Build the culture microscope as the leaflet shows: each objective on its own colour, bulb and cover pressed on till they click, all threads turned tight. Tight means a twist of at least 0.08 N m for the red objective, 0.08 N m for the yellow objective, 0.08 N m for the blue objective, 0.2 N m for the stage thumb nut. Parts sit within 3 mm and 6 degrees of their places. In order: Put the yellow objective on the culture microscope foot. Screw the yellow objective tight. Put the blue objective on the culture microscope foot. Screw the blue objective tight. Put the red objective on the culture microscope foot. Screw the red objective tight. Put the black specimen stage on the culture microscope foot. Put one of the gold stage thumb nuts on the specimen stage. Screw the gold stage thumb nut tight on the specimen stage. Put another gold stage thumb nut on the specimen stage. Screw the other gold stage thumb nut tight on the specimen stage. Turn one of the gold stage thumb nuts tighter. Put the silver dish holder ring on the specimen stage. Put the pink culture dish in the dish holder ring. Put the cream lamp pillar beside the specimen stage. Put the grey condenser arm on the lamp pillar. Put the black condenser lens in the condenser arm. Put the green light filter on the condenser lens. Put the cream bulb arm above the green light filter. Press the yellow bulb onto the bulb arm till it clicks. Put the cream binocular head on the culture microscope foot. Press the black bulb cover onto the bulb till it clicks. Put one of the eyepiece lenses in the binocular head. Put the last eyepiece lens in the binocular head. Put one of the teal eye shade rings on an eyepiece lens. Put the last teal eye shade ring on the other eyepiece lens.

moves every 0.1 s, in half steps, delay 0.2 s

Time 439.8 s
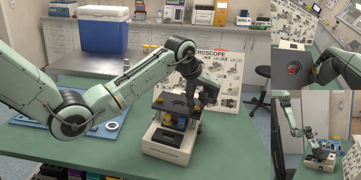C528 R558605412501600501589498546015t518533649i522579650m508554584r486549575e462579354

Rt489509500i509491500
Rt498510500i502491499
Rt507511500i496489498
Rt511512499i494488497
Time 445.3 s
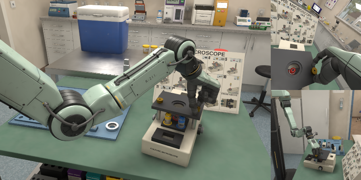C528 R558605412501600501589498545008t503537649i537574650m509553582r486550572e462579354

Rt511512499i493488497m500500501r500500501
Rt511506500i495492498
Rt511506499i495493497m500500501
Rt512505499i494493497
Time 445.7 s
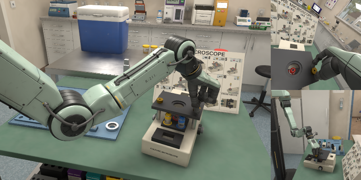C528 R558605412501600501589498546000t504544649i535567650m509553583r486550574e462579354

Rt513506498i493494496r500500501
Rt515506498i493493496
Rt517507498i493493496m500500501
Rt516507498i494491497
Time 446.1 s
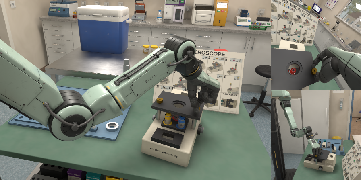C528 R558605412502600501589498546001t505542648i531571650m509553584r486550575e462579354

Rt516508498i495490497
Rt516508498
Rt511494501i498503500
Rt509490501i499507500
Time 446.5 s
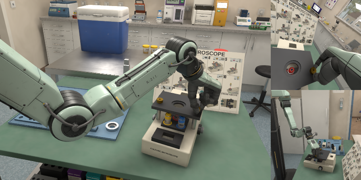C528 R559605411502600501589498545003t511541647i522573650m508553585r486550575e462579353

R492498511t506492501i499507500
R497500504t496497500i504503500
Rt488502500i512499500
Rt483507500i516494500
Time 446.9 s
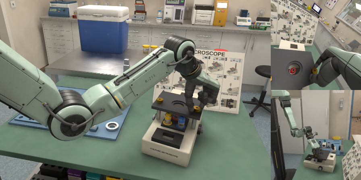C528 R557605413502600501589498546015t520532648i521579650m509553585r486550575e462579354

Rt485509500i513491500
R498498501t494509500i505491499
Rt504511500i497490498
Rt510512499i493488497
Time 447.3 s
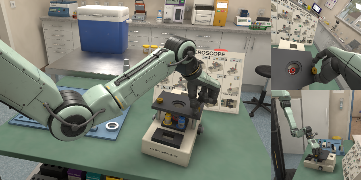C528 R558605412501600501589498546005t501538649i538572650m509553585r486550575e462579354

Rt511507500i494492498
Rt511506500
Rt511506499i495493497
Rt513506499i495493497
Rt515506498i494494496
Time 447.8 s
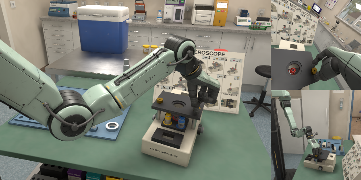C528 R557605412501600501589498546000t504543649i534568650m509553585r486550575e462579354

Rt516506498i493493497
Rt518507498i493493497
Rt517508498i494491497
hold
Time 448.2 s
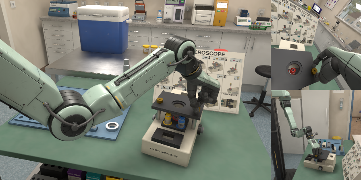C528 R558605412502600501589498546002t507541648i529572650m509553585r486550575e462579354

Rt511509498
R492498506t509503499i499495498
R491498509t509494501i499504500
Rt509491501i499507500
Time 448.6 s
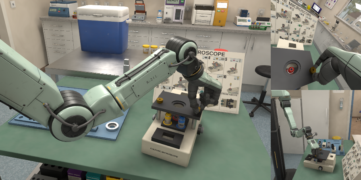C528 R559605411502600501589498545004t513540648i522573650m509553585r486550575e462579353

Rt504494500
Rt500497500
R502500499
Rt499499500i501500500
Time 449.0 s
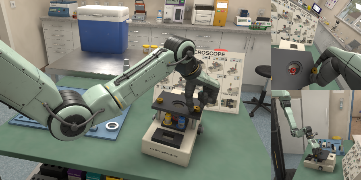C528 R557605413502600501589498546015t521532648i521579650m509553585r486550575e462579354

Rt500501500i500501500
Rt499500500m499500503r500499503
Ri499501500r500499505
Rm500500504r500499504
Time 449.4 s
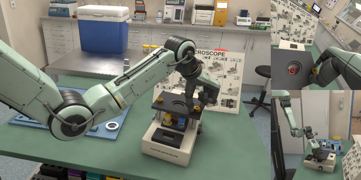C528 R558605412501600501589498546016t520531648i521580650m509553585r486550575e462579354

Rt500504500i500496500
Rm500500502
Rt500504500i500496500
Rt500499500i500496500
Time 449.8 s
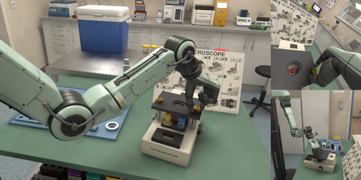C528 R558605412501600501589498545016t519532648i520580650m508553589r486548580e462579354

Ri500495500
Rt500503499i500498499
Rt501508499i501494498m500500497r500500497
Rt501510498i501491497m500499496r500500496
Rt501508498i501492498m500500496
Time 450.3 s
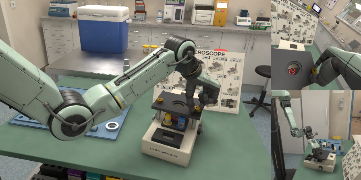C528 R558605412501600501589498545011t519534648i521576650m508553590r486548580e462578354

Rt501504499i501495499m500500496r500500496
Ri501496499m500500496
Rm500500496r500500497
Rt500504499m500500496r500501497
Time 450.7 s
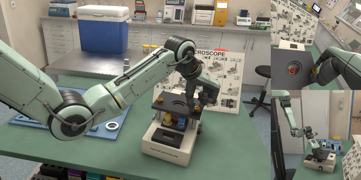C528 R558605412501600501589498546010t519535648i521576650m508553584r486548574e462579354

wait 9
Rt501509498i501491498m500500501r500500501
Rt500498500i500502500m500500503r500500502
Rt499495500i501505500r500499503
Rt494496500i506504500m500500503r500499503
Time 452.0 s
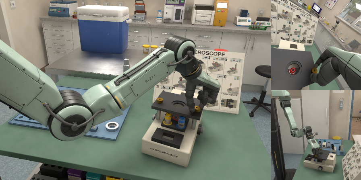C528 R558605412501600501589498545010t519535648i521576650m508553580r486549571e462579354

Rt488501500i512499500m500500503r500500503
Rt484507500i515493500m500500503
Rt487509500i512491500r500500502
Rt496510500i504491499m500500502r500500502
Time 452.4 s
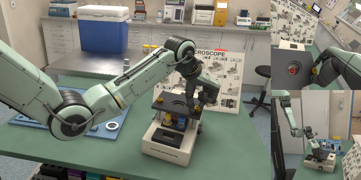C528 R557605412501600501589498545015t513532648i528579650m508553584r486549575e462579354

Rt505511499i496490498
Rt510512499i493488497r500500501
Rt511506500i495492498r500500501
Ri495494498m500501501
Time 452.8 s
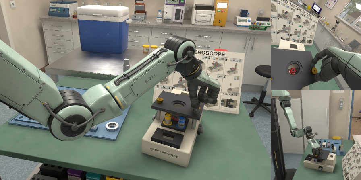C528 R558605412501600501589498545000t503543648i537568649m508553587r486549577e462579354

Rt511505499i495494497
Rt512505499i494494497
Rt514505498i493494497
Rt516506498i493494497r500500501
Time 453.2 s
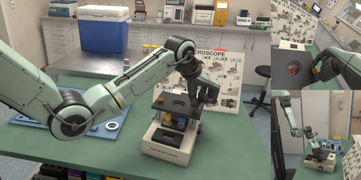C528 R557605412501600501589498546000t504543648i534568650m508553588r486549578e462579354

Rt518507498i493494497
Rt518508498i493493497m500500501
Rt519509498
Rt513496501i497503500
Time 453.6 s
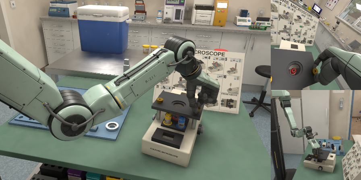C528 R558605413502600501589498546004t506539647i526572650m508553588r486549579e462579354

Rt510493501i499506500
Rt508492501i499507500
R496498505t499496500i502504500
R500500500t489500500i509500500
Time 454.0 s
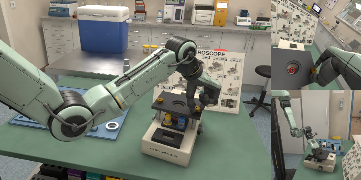C528 R558605412501600501589498546013t520534648i521577650m508554589r486549579e462579353

Rt483505500i515495500
Rt483509500i515492500
Rt491510500i508491500
Rt502511500i500490499
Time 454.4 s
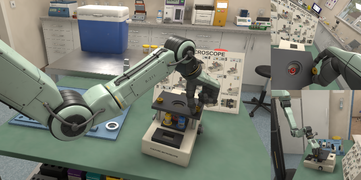C528 R558605412501600501589498546012t507534648i533577650m508554589r486549579e462579354

Rt509512499i494488497
R502500499t510511499i493489497
Rt510505500i495494498
Rt510505499
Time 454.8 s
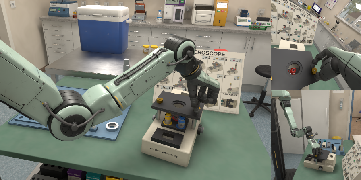C528 R557605412501600501589498545000t504544648i536566649m508554589r486549579e462579354

Rt511505499i495494497
Rt513505498i494495497
Rt515505498i493495497
Rt516506498i493494497
Rt516507498i493492497
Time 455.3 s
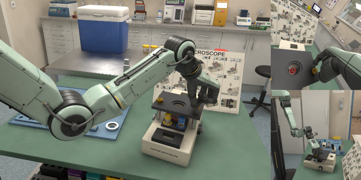C528 R558605412501600501589498546000t505542648i532569650m508554589r486549579e462579354

Rt517509498
Ri498490497
Rt509505499i499494498
Rt509497500i499502499
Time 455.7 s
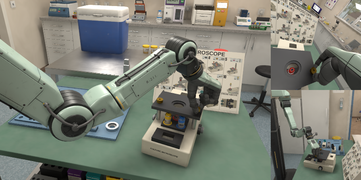C528 R558605411502600501589498546005t512539647i523573650m508554589r486549579e462578353

R492498506t509491501i499507500
hold
R498498501t501496500
hold
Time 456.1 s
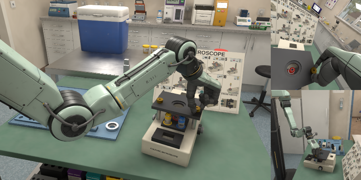C528 R558605412501600501589498546012t519534648i521577649m508554589r486549579e462579354

Rt498499500i501501500
Rt501500500i500501500
Rt500500501
R498500501i499501500m500499501
